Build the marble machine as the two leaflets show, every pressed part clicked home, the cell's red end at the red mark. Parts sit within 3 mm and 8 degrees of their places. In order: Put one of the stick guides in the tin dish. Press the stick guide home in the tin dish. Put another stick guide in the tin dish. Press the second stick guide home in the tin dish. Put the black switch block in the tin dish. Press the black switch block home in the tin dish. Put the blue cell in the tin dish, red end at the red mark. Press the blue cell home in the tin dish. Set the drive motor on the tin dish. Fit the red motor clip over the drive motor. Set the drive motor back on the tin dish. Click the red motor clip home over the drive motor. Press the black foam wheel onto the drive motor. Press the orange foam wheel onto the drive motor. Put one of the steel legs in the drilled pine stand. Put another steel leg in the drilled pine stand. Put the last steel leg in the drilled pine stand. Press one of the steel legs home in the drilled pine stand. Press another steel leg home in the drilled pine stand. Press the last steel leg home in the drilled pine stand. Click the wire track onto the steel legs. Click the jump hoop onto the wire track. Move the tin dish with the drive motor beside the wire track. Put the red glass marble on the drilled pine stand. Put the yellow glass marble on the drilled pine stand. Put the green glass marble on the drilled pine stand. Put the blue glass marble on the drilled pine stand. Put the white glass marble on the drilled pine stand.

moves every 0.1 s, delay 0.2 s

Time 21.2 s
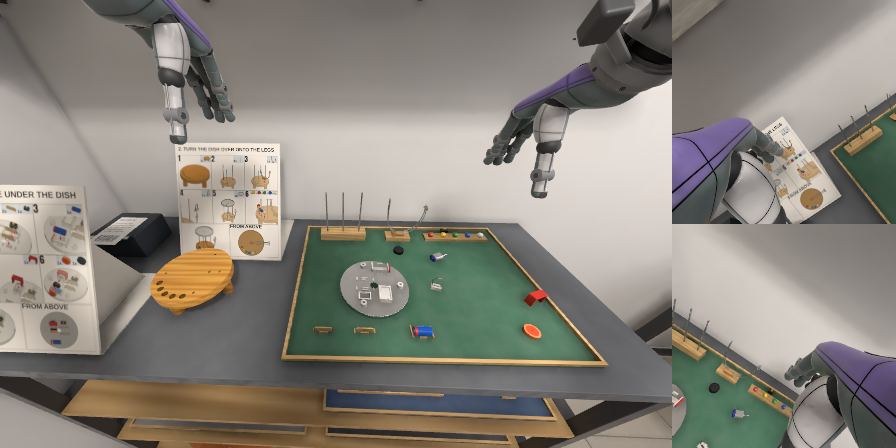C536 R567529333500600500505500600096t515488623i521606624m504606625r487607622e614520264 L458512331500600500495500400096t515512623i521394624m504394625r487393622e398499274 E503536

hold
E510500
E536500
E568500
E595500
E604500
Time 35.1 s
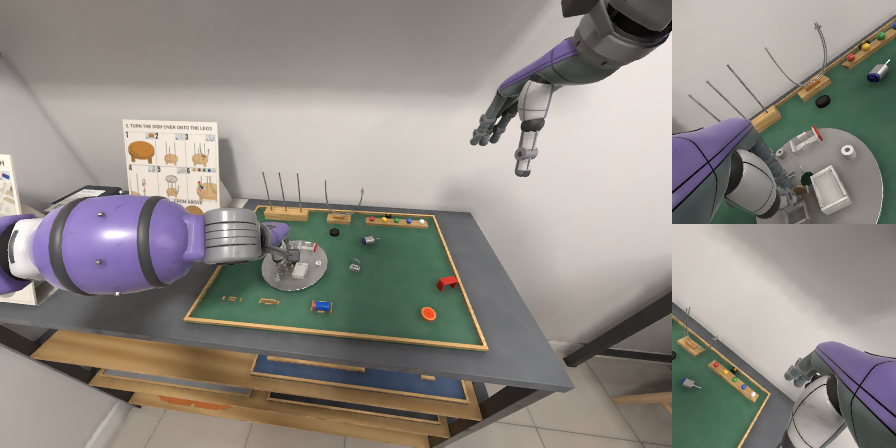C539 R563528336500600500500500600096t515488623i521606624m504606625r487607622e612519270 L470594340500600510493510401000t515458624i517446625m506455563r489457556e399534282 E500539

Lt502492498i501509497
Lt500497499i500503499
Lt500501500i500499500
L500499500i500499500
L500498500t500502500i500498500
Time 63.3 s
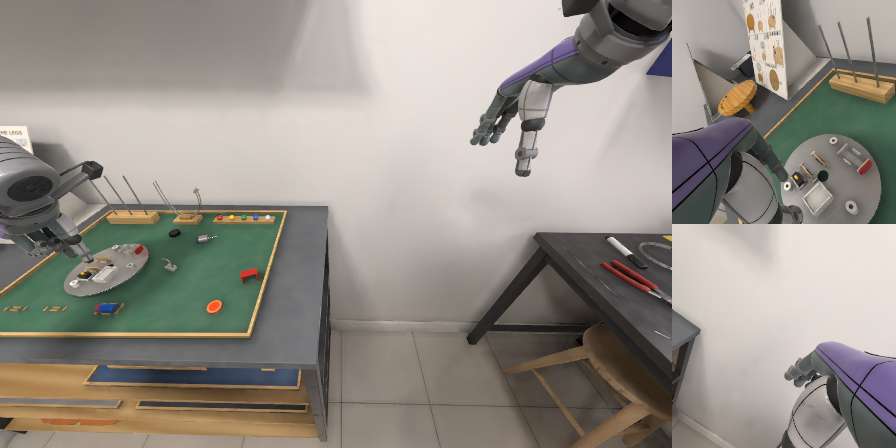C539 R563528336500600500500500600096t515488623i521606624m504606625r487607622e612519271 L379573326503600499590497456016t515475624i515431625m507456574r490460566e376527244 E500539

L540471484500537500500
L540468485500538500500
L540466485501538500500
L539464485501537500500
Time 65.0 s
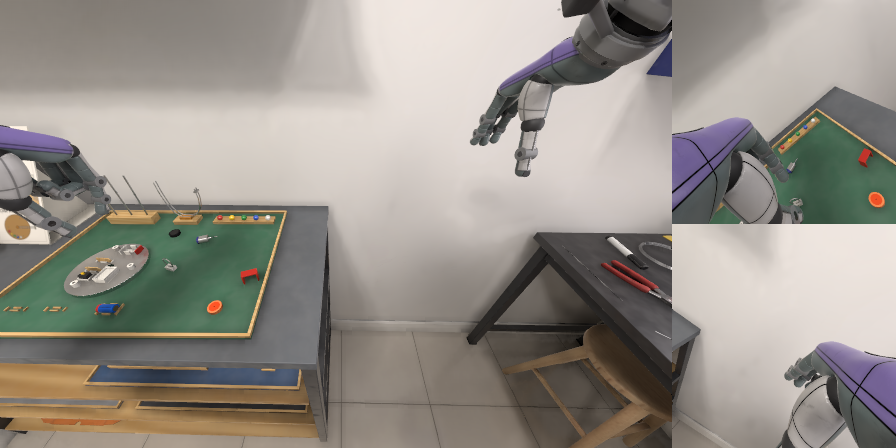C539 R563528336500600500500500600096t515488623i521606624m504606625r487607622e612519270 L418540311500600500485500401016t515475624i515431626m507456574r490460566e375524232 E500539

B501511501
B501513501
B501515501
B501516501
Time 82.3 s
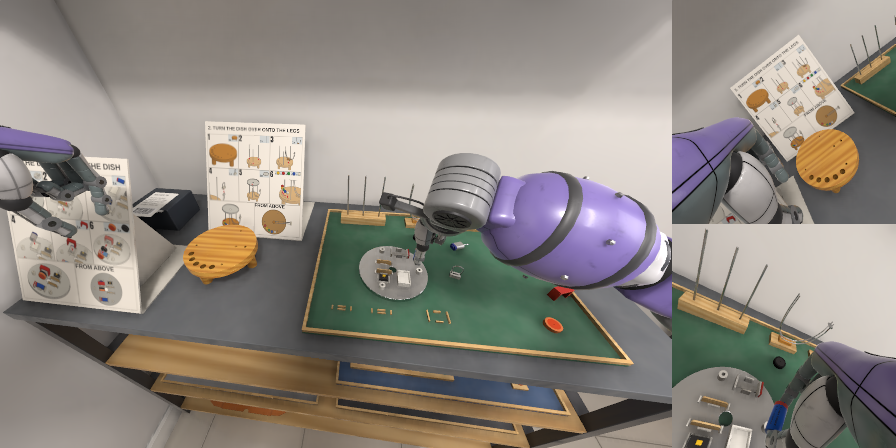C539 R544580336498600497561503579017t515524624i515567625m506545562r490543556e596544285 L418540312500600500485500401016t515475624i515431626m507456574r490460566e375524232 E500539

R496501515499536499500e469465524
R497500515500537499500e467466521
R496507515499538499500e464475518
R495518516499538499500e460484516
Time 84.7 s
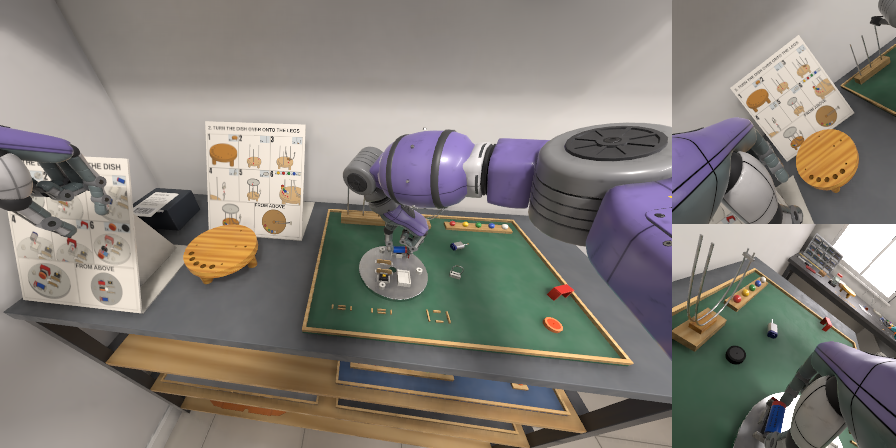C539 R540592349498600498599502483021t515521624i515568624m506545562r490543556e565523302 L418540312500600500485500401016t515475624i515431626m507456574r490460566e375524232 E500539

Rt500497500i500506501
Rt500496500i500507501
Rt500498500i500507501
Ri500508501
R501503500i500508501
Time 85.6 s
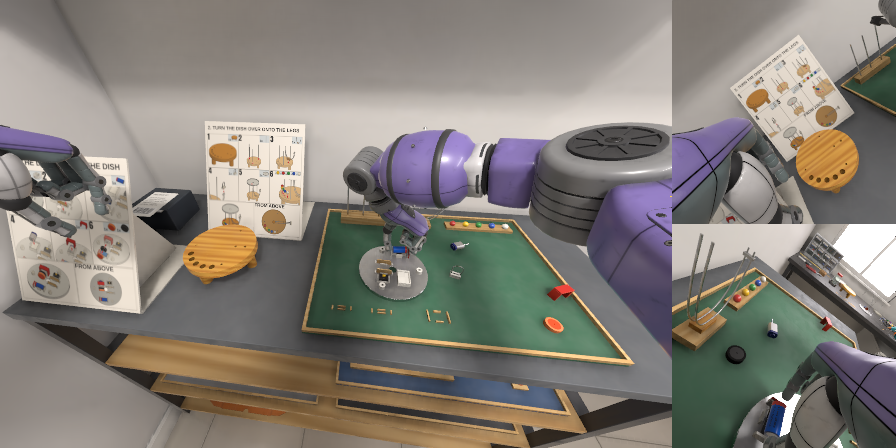C539 R540589349498600498599502483029t515518624i515578626m506545563r490543556e564522301 L418540312500600500485500401016t515475624i515431626m507456574r490460566e375524232 E500539

R486499503502500501500m500499508r500498508e491498501
R486499503m500500506e490500501
R489500502501500501500m500500505r500500504e492500501
R493501501
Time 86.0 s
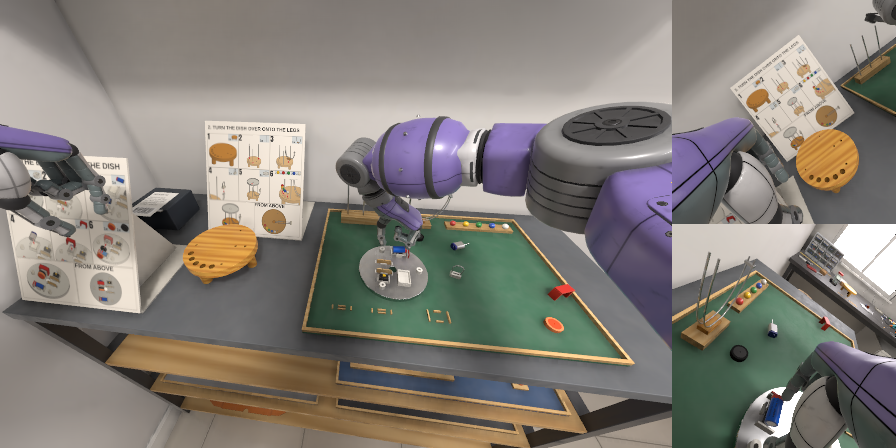C539 R534588350496600500599503483027t515518624i515577625m506544572r490540564e560519302 L418540311500600500485500401016t515475624i515431626m507456574r490460566e375524232 E500539

Rm500500501
Ri500498500
hold
Ri501497500
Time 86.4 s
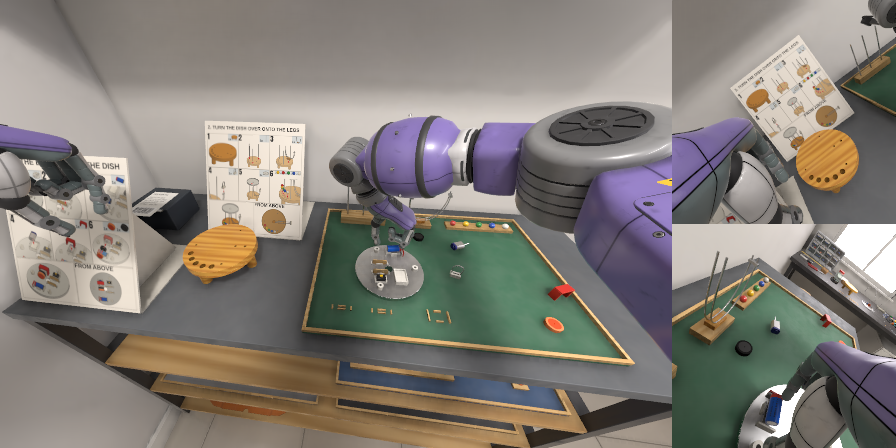C539 R533588350496600500598504483027t515518624i515576626m506544574r490540565e559519302 L418540311500600500485500401016t515475624i515431626m507456574r490460566e375524232 E500539

hold
R501500500500498499500
R504500500499495498500
R507500499499490496500
R508500499499487494500i499501500
R507499500498489495500m500500501
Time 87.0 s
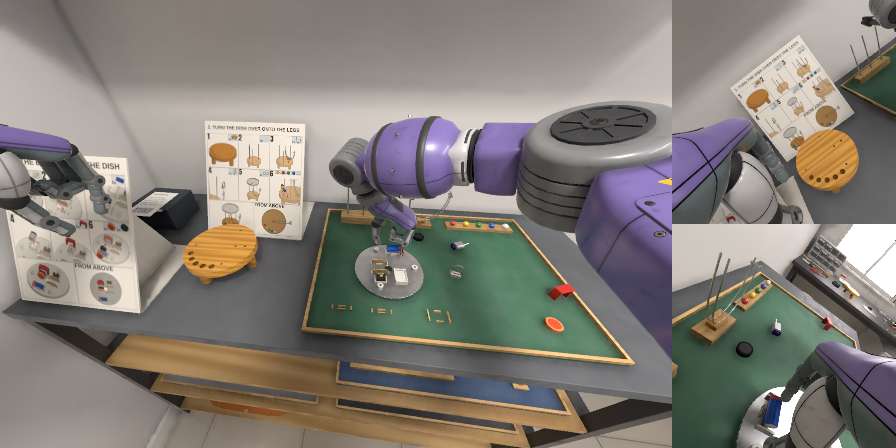C539 R534588350498600499599502489026t515518624i516574625m506544574r490540565e560519302 L418540311500600500485500401016t515475624i515431626m507456574r490460566e375524232 E500539

R505500500499493497500r500500501
R503500500500497499500i500501500
R501501500
R500502500
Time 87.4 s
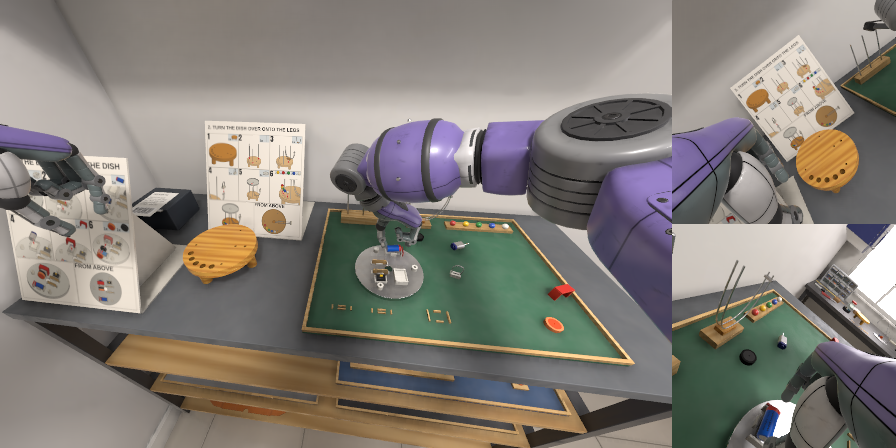C539 R537588349505600498600496503026t515518624i515575625m506544574r490540566e561518301 L418540311500600500485500401016t515475624i515431626m507456574r490460566e375524232 E500539

R499504500
R499507500
R500510500
R500509500
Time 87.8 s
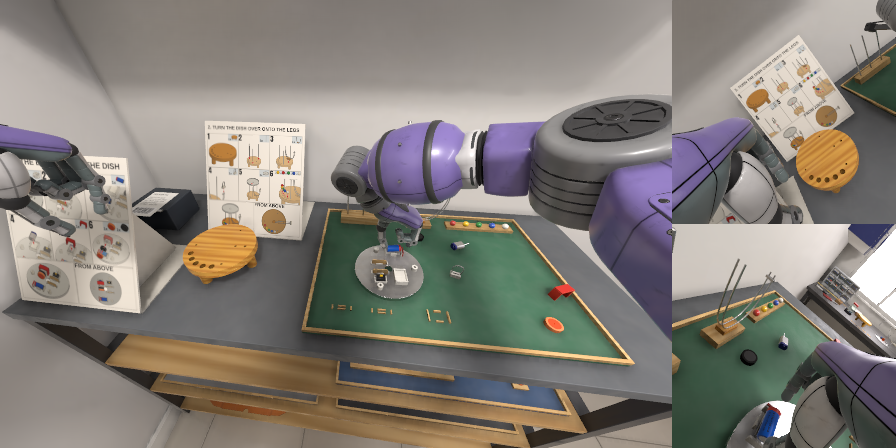C539 R537589349505600498600496503026t515518624i515575625m506544574r490540566e561519302 L418540311500600500485500401016t515475624i515431626m507456574r490460566e375524232 E500539

R500505500
hold
R500501500
Ri500495500
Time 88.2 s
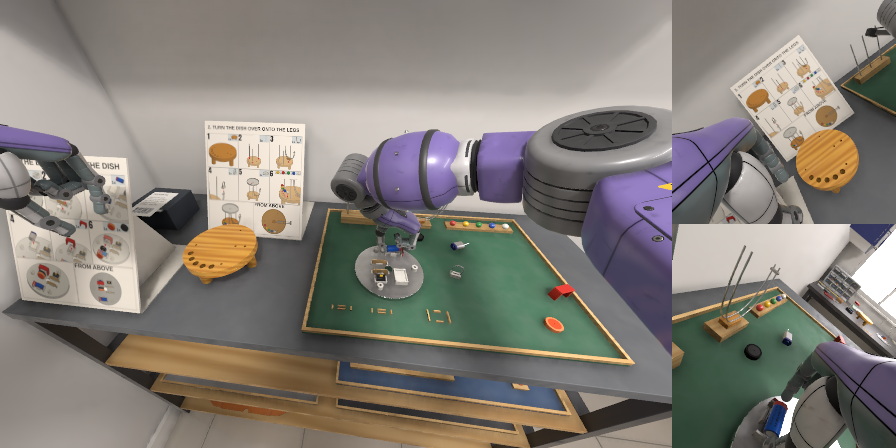C539 R537592349504600498600496503026t515518624i515575625m506544574r490540566e561520302 L418540311500600500485500401016t515475624i515431626m507456574r490460566e375524232 E500539

hold
Ri500495500
Ri500499500
Rt501505500i501495499m500500499r500500499
Rt501508499i501493498m500500497r500500497
R500499500
R500496500i501493499m500500497r500500497
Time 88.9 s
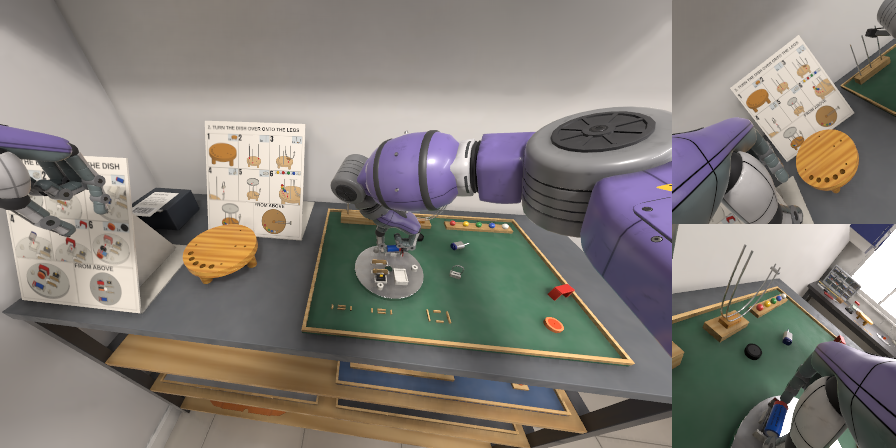C539 R537592349504600498600496503023t515519624i515571625m507544574r490540566e561520302 L418540311500600500485500401016t515475624i515431626m507456574r490460566e375524232 E500539

R501493500t500506499i500495499m500500497r500500497
R500491500t500507499i500493499m500500497
R500494500t501509499i501492498m500500497r500500497
R500497500t501510499i501491498m500500497r500501497
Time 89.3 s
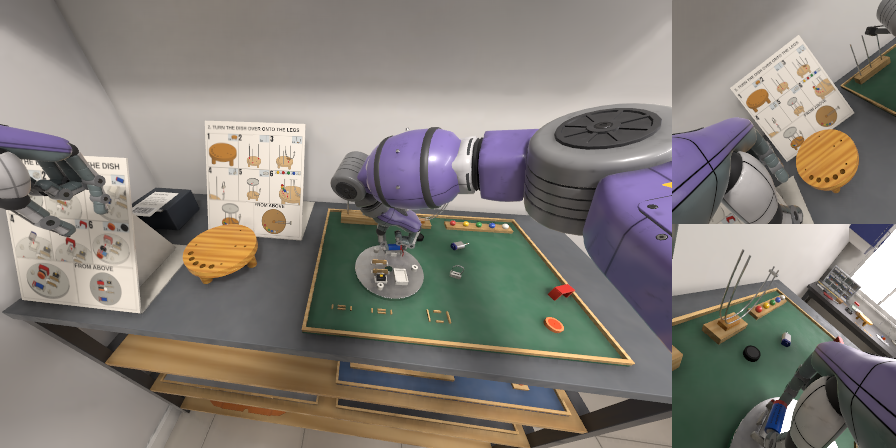C539 R537590349505600498600495503018t515522624i516567625m507544570r490540562e561519302 L418540311500600500485500401016t515475624i515431626m507456574r490460566e375524232 E500539

Ri501490498m500500497
Rm500500497r500501498
Rm500500497r500501498
R501501500499503500500
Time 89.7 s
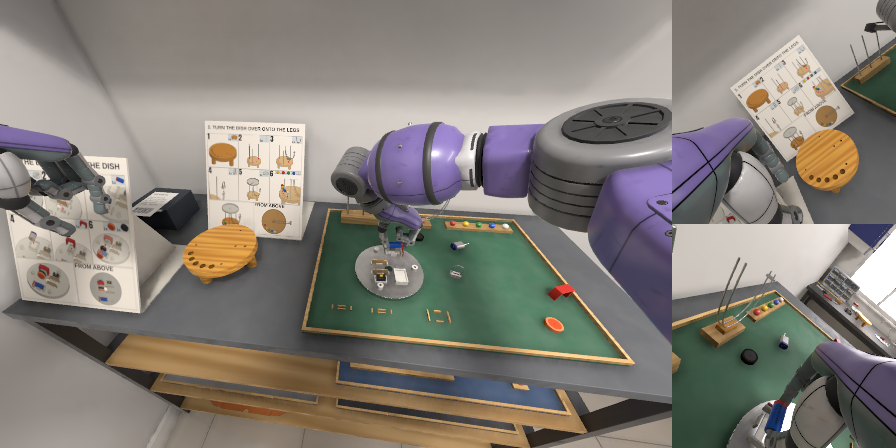C539 R537589349504600498600496503017t515523624i515566625m507544566r490541558e561519301 L418540311500600500485500401016t515475624i515431626m507456574r490460566e375524232 E500539

R502502500498508501500
R502502500498509502500t501511498m500501499r500501499
hold
hold
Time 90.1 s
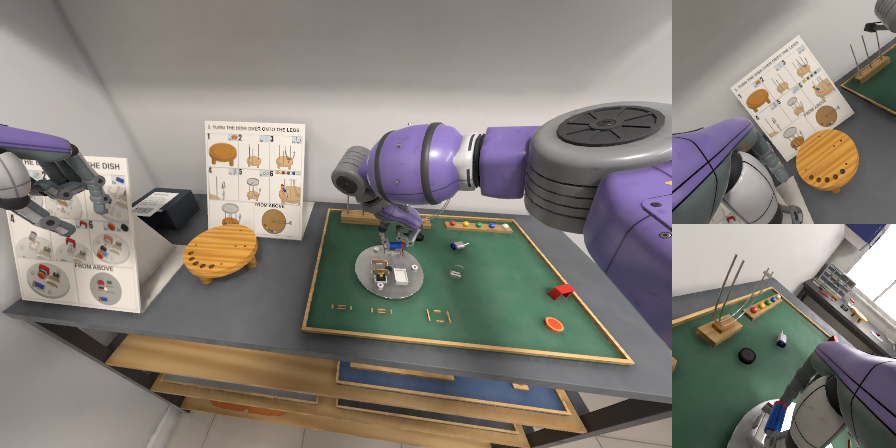C539 R538589349503600496600497494018t515523624i515566625m507544563r490542556e561520302 L418540311500600500485500401016t515475624i515431626m507456574r490460566e375524232 E500539

hold
R501501500
R501502501500499499500
R500504500
R500506500e496500501
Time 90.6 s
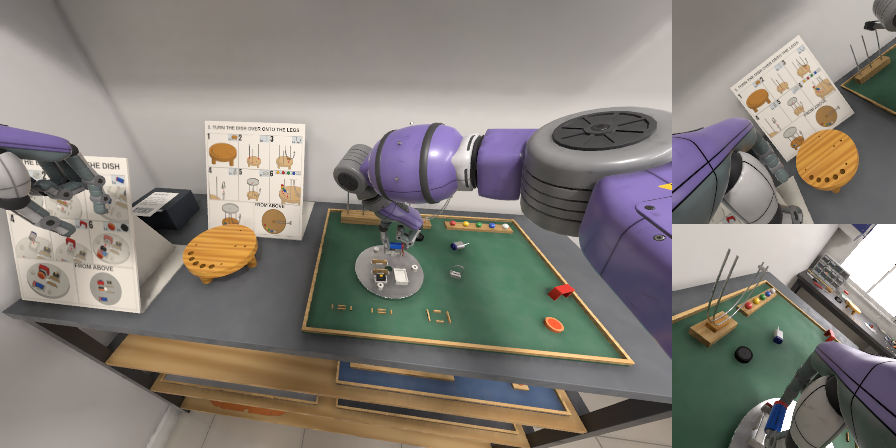C539 R538590349503600495600497494018t515523624i515566625m507545563r490543556e560521302 L418540311500600500485500401016t515475624i515431626m507456574r490460566e375524232 E500539

R500507500
R500506500
R500506500
R500507500t500508498i502492498
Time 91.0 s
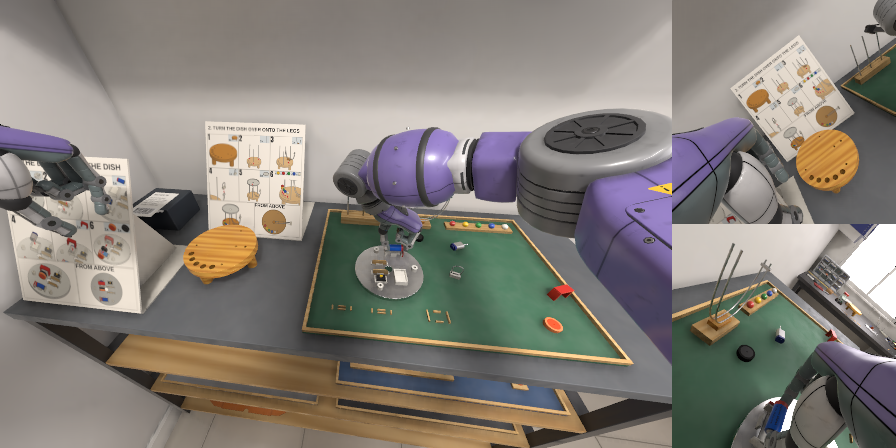C539 R538592350503600496600496494018t515523624i515566625m507545563r490543556e560521302 L418540312500600500485500401016t515475624i515431626m507456574r490460566e375524232 E500539

Rt500502500i501497500
Rt500499500i500501500
Rt500498500i499501500
Rt500497501i499502500
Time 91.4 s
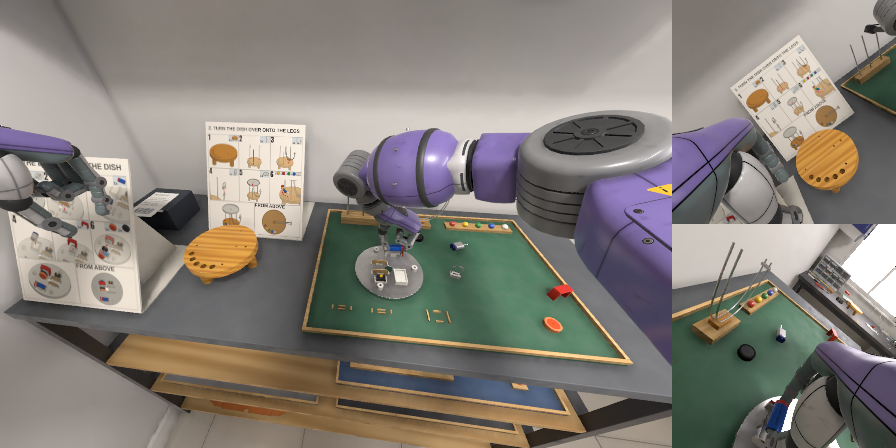C539 R538592350503600496600497494018t515523624i515567625m507545563r490543556e560521302 L418540312500600500485500401016t515475624i515431626m507456574r490460566e375524232 E500539

Rt501496501i500502500
Rt501494501i501505500m500500502r500499502
Rt501492501i501506500m500499506r500499505
Rt501491501i500504500r500498506
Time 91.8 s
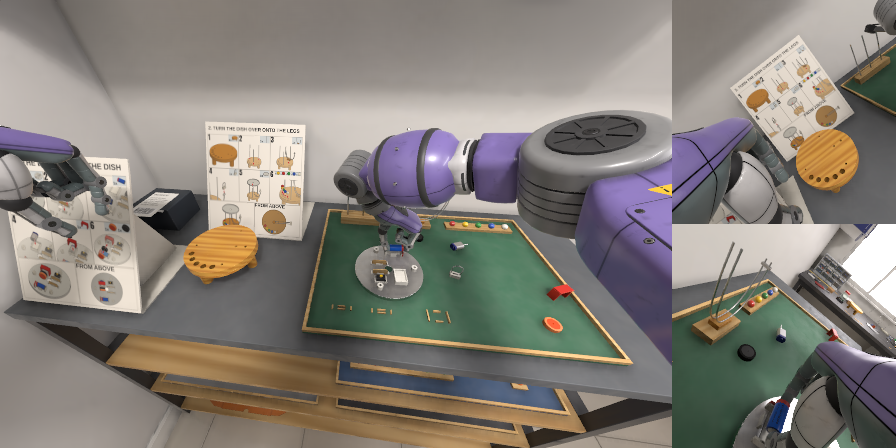C539 R538592350502600496600497494020t514523624i515570625m507545563r490543556e560521302 L418540312500600500485500401016t515475624i515431626m507456574r490460566e375524232 E500539

Rt501491501m500500506r500498506
R499505500t501490501m500500506r500499505
R499498500t501490501
R498490500t501489501r500500502
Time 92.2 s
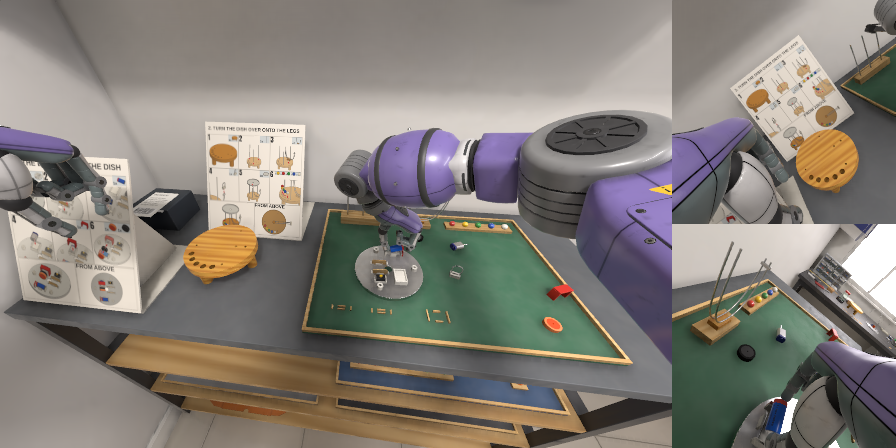C539 R538592350502600496600497494023t515521624i515575625m507544571r490540564e560521302 L418540312500600500485500401016t515475624i515431626m507456574r490460566e375524232 E500539

R494488501501500501500t500501500
R489494500502500503500t500505500
R487499501502500503500
R487499502502500504500
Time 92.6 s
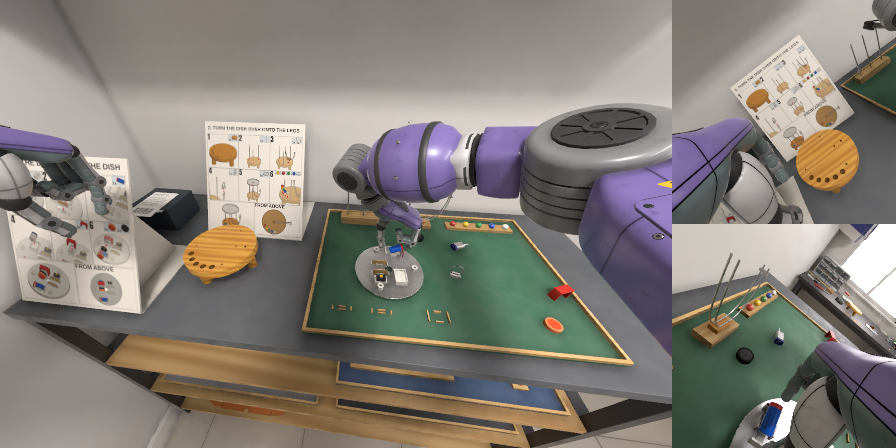C539 R536589350501600496600499494031t515513625i515575625m507544574r490540566e560520302 L418540312500600500485500401016t515475624i515431626m507456574r490460566e375524232 E500539

R489499501502500503500t500502500
R493499500502500502500
hold
hold
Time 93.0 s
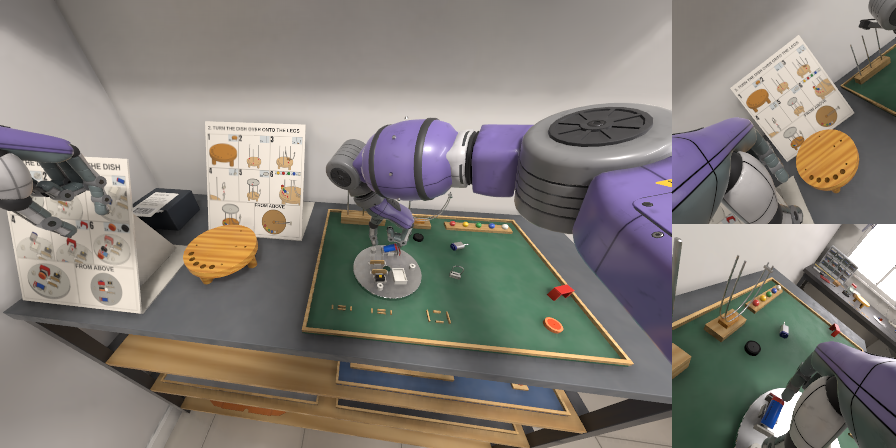C539 R531588350496600500600504494027t516518625i515576625m507544574r490540566e559520302 L418540312500600500485500401016t515475624i515431626m507456574r490460566e375524232 E500539

hold
R507501499
R512501499
R510500500
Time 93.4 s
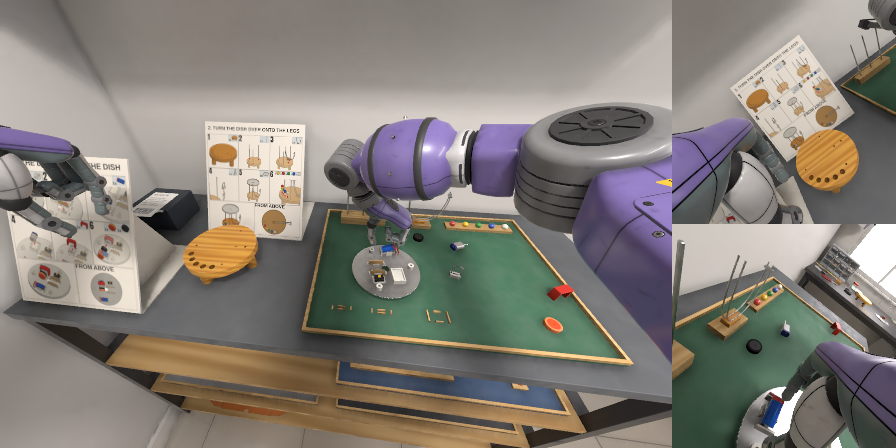C539 R532588350496600500600504494027t516518625i515576625m507544574r490540566e560519302 L418540312500600500485500401016t515475624i515431626m507456574r490460566e375524232 E500539

R504500500
R500502500
R500505500
R500508499
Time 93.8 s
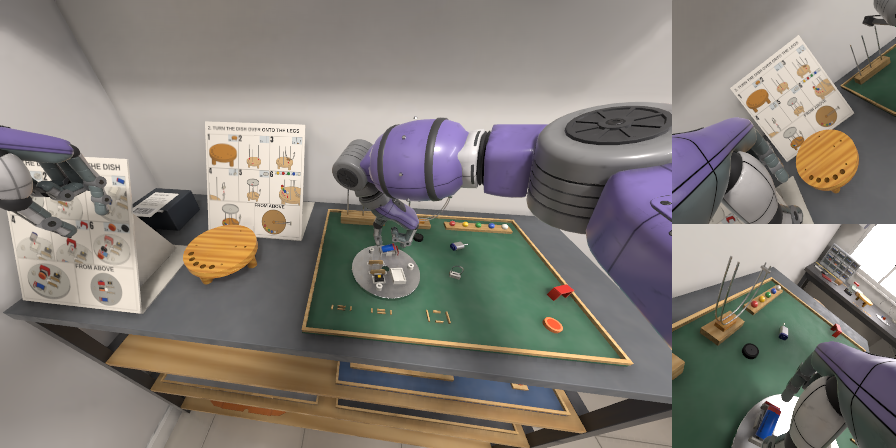C539 R534589350496600500600504494026t516518625i515575625m507544574r490540566e562519302 L418540312500600500485500401016t515475624i515431626m507456574r490460566e375524232 E500539

R500510499
R500509500
R500506501
R500503500
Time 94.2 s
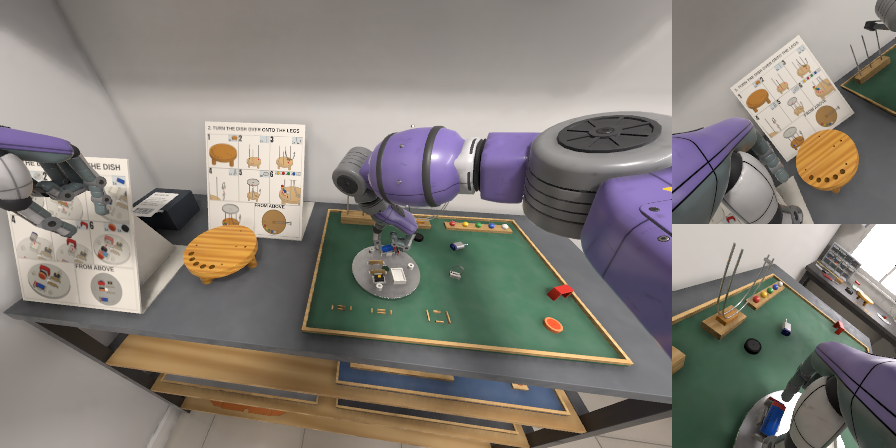C539 R534592350496600500600504494026t516518625i515575625m507544574r490540566e562522302 L418540312500600500485500401016t515475624i515431626m507456574r490460566e375524232 E500539

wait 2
Rt499503500i500498500
Rt499505500i500495500
hold
Rt500503499i500497499
Rt501508499i501493499m500500498r500501498
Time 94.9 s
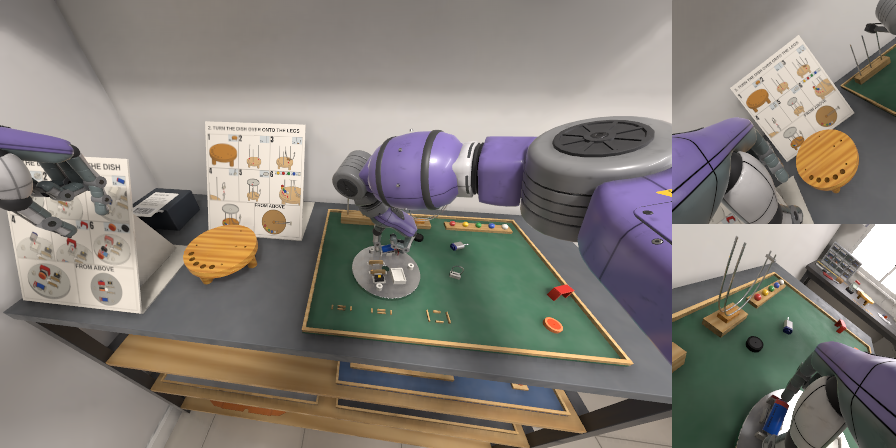C539 R534593350496600500600504494024t515520625i515574625m507544574r490540566e562522302 L418540312500600500485500401016t515475624i515431626m507456574r490460566e375524232 E500539

Rt501512498i502489498m500500497r500500497
Rm500500497
R500497500t501512498i501488498m500500497r500500497e498494500
R500494500m500500497r500500497e499494500
R499492500t502512498m500500497e501495499
R500492500t500510498i501490498m500500497r500500497
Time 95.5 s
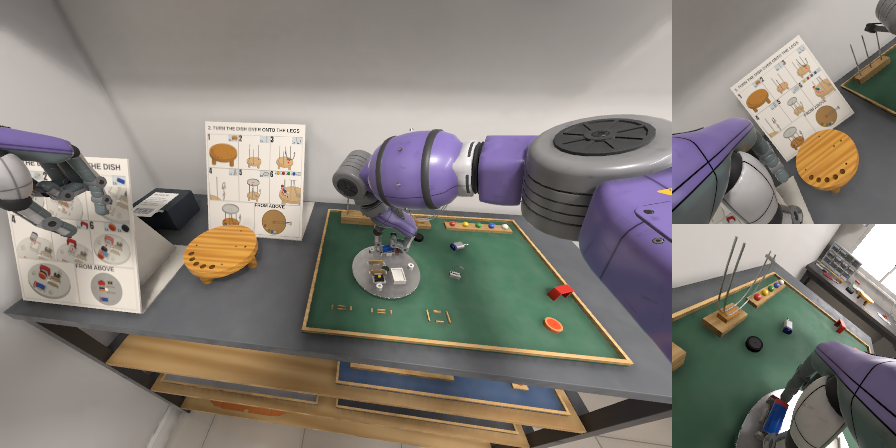C539 R534592350496600500600504494017t515525624i516569625m507544570r490540562e561520302 L418540312500600500485500401016t515475624i515431626m507456574r490460566e375524232 E500539

Rm500500497
Rm500500497r500501497
R500500501t500511498m500500497
hold
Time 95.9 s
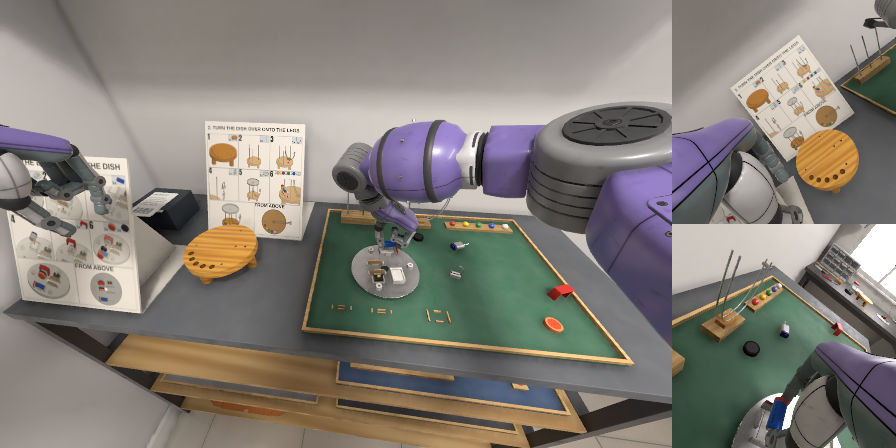C539 R534590350496600500600504494017t515525624i515569625m507544565r490541558e562519302 L418540312500600500485500401016t515475624i515431626m507456574r490460566e375524232 E500539

R500500500500500501500m500501498r500501499
R501500500500501504500
R502500500500503508500
R503500500501505514500r500501499
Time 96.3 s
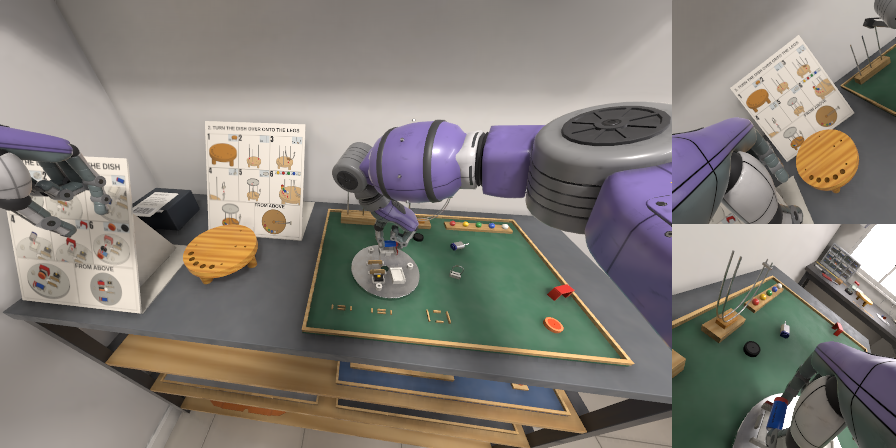C539 R534590350493600500600507494017t515525624i515569625m507545563r490542556e563519301 L418540312500600500485500401016t515475624i515431626m507456574r490460566e375524232 E500539

R504501500501506518500
R504501500501505516500
R502501500500503511500
R501500501500501506500
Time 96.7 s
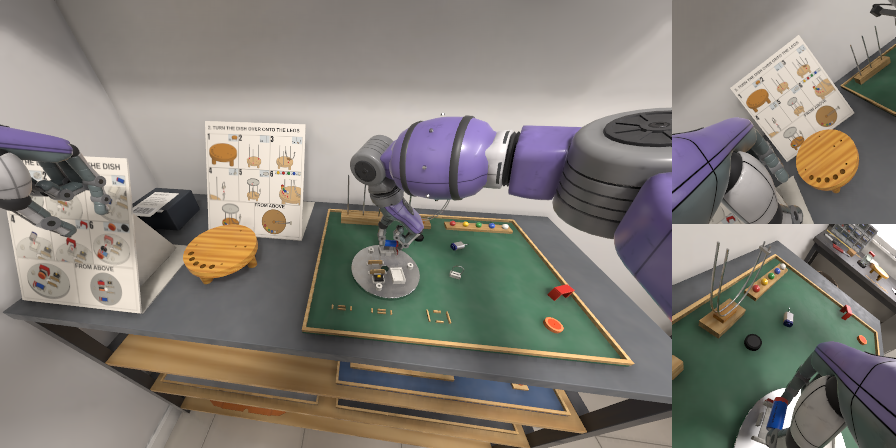C539 R535590350474597502596526487017t515525624i515569625m507545563r490543556e573521299 L418540312500600500485500401016t515475624i515431626m507456574r490460566e375524232 E500539

hold
hold
hold
R499501499500501499500
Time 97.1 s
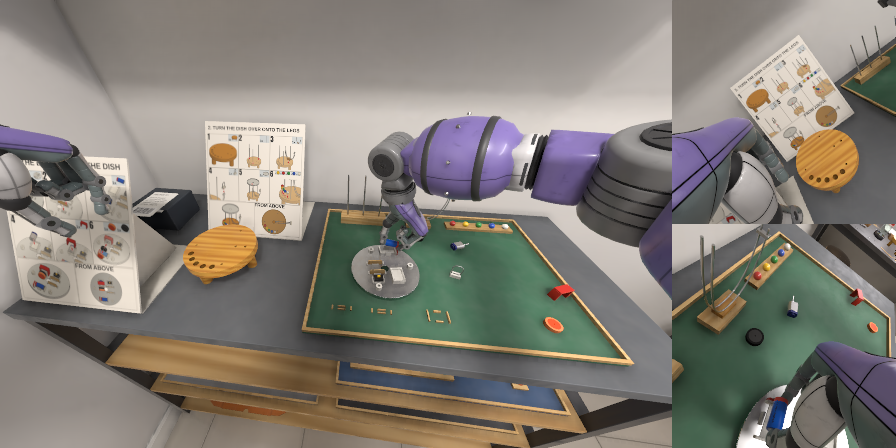C539 R535590350467594503593533486017t515525624i515569625m507545563r490543556e576521298 L418540312500600500485500401016t515475624i515431626m507456574r490460566e375524232 E500539

R499502499500502499500
R499505499
R499507500500501500500
R499508500
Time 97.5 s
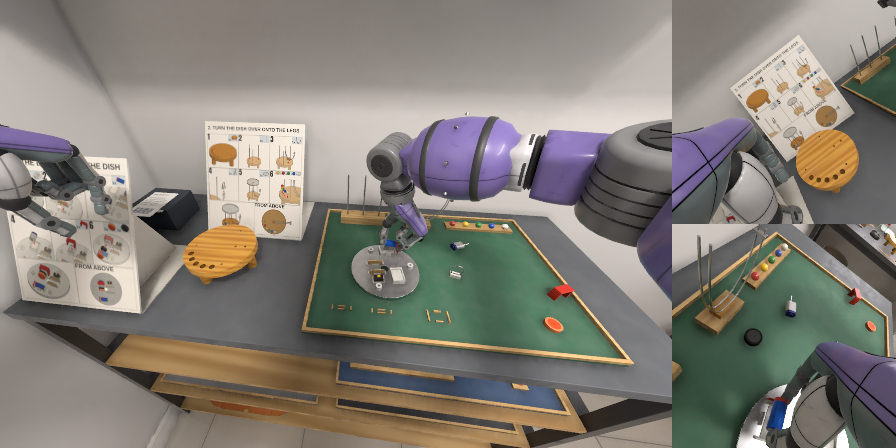C539 R535590350468595504593532484017t515525624i515569625m507545563r490543556e575521298 L418540312500600500485500401016t515475624i515431626m507456574r490460566e375524232 E500539

R499510500
R499510500
R498510500t501509498i501494499
Rt500503500i500497500
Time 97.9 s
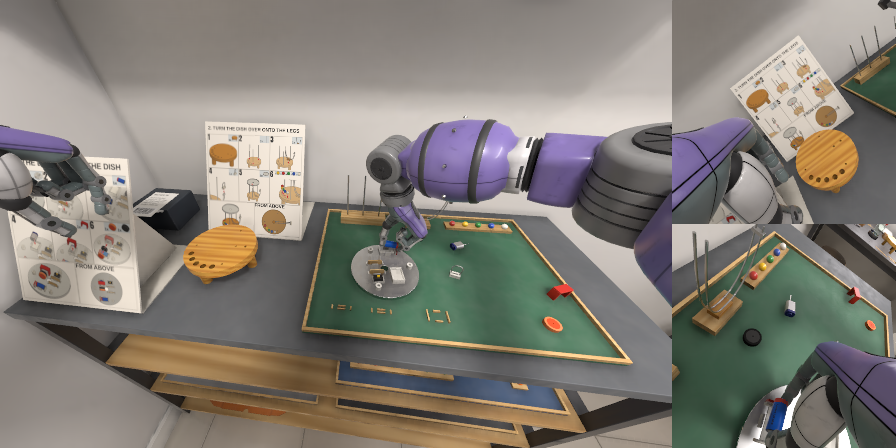C539 R535593350468595504593532484015t514526624i515568624m507545563r490543556e575522299 L418540312500600500485500401016t515475624i515431626m507456574r490460566e375524232 E500539

Rt500493501i499504500
Rt499491502i499506501
Rt500490500i500508500m500500502r500499502
Rt500492500i500507501
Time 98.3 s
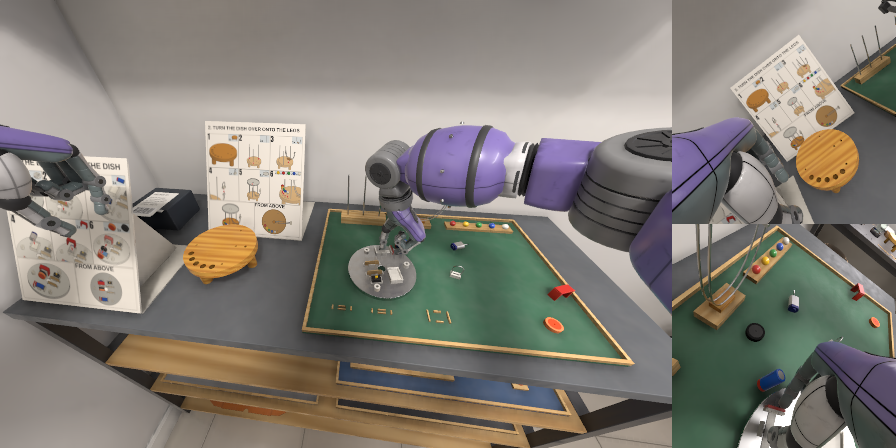C539 R534593350468595504593532484017t514524625i515567624m507545563r490543556e575523299 L418540312500600500485500401016t515475624i515431626m507456574r490460566e375524232 E500539

Ri500507501
Ri499507501
Ri499507501
Ri499507501
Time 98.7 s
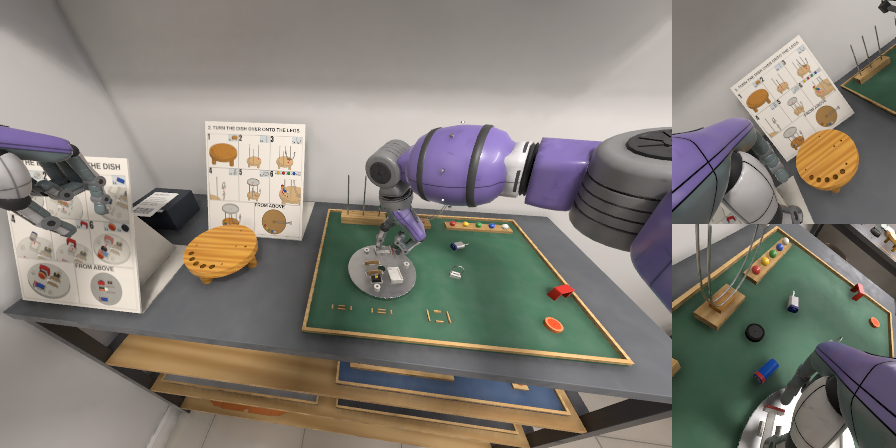C539 R534593350468595504593532484025t514518624i515570624m507545564r490542557e575523299 L418540312500600500485500401016t515475624i515431626m507456574r490460566e375524232 E500539

R501500500i499507501
R501489500i499508501e499491500
R499478500500500499500
R493483501499500494500i501500500m500499503r500499503
